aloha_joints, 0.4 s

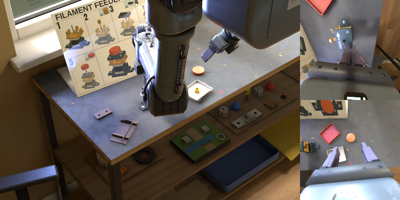R joints 13 52 -69 108 2 -52 -109, 389 -216 125, 53 5 -85, 9 -100 0, 67. L joints 5 -1 -27 80 -10 -85 111, 406 48 91, 0 0 -100, -96 28 0, 7. Torso joints 713. Base. Camera -629 799 1148, 61 -44 -66, -60 -80 -2
[0.082, -0.024, -0.477, 1.405, -0.176, -1.487, 1.939, 0.07, 0.229, 0.900, -1.197, 1.888, 0.037, -0.900, -1.907, 0.72, 0.713, 0.000, 0.000, 0.000]

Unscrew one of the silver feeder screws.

[0.080, -0.027, -0.483, 1.405, -0.134, -1.485, 1.979, 0.23, 0.228, 0.900, -1.197, 1.889, 0.038, -0.900, -1.907, 0.72, 0.713, 0.000, 0.000, 0.000]
